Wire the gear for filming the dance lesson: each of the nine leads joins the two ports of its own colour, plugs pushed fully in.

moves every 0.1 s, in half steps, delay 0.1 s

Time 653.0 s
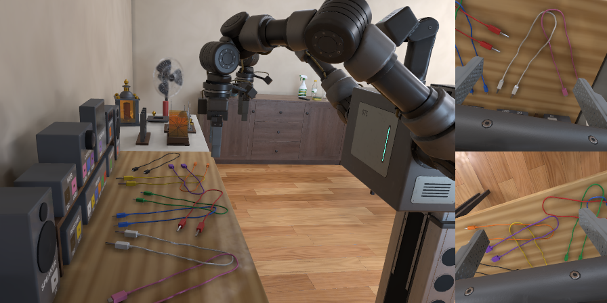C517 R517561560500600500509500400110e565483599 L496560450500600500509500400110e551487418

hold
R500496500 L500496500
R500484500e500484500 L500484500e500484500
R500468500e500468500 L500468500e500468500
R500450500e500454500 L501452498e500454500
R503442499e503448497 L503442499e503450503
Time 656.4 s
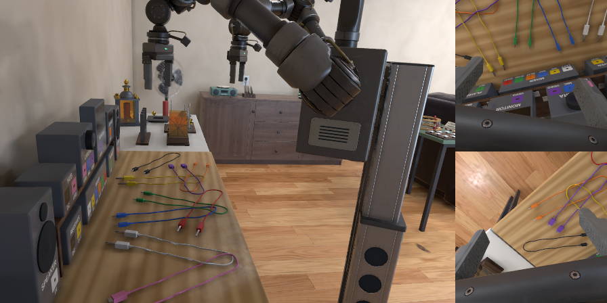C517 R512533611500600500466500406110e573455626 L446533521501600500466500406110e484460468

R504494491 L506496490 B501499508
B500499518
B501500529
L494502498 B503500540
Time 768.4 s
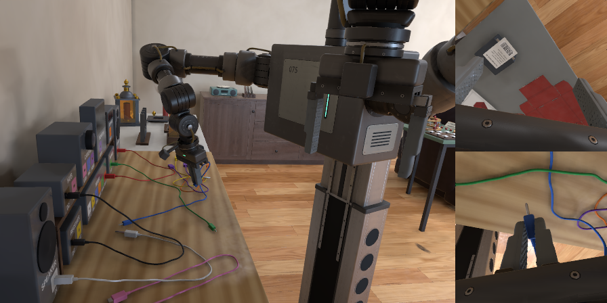C517 R486608510520596521429500570011e440514538 L543532352500600500577500436110e604461348

R577504444500466500500e510520358
R560514427500464500500e523526352
R547520417501460498500e533522354
R533524410501458498500e542516364
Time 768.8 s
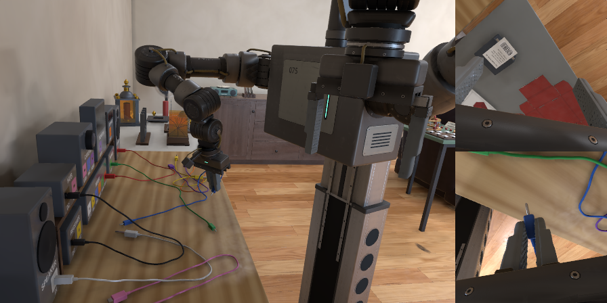C517 R499610498514596525414500551011e444517511 L543532352500600500577500436110e604461348

R525526407497456501500e550496369
R520526409485456505500e549494395
R518526415469456507500e538502429
R517524429456460509500
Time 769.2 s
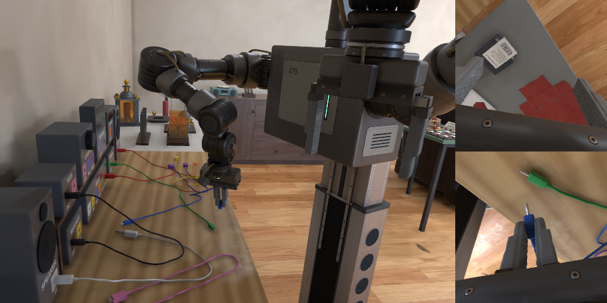C517 R503615480505598520403500523011e453517490 L543532352500600500577500436110e604461348

R514526441445464509500
R511524449440466505500e482564542
R511526455439470502500
R509536465441478499500
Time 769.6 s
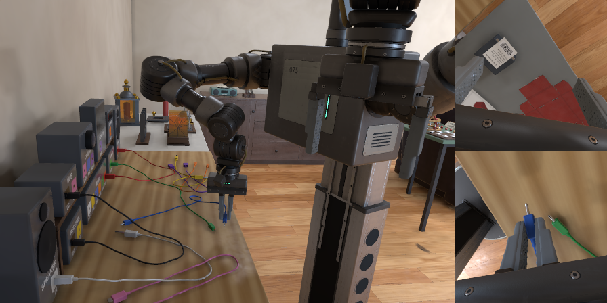C517 R506620469500599485400500500011e451528494 L543533352500600500577500436110e604461348

R507546475443488497500
R498552489458496499500
R494550500476502501510
R494536504489502502509
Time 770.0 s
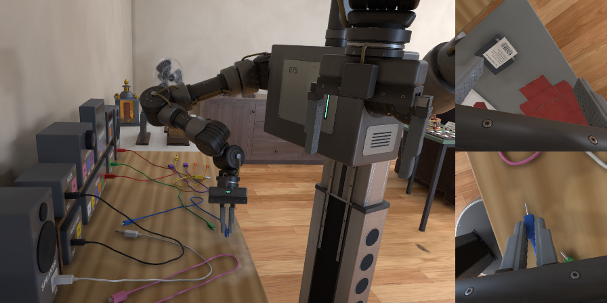C517 R507630466503591458400500494011e448552523 L543532353500600500577500436110e604461348

hold
hold
R498498499
R499468508
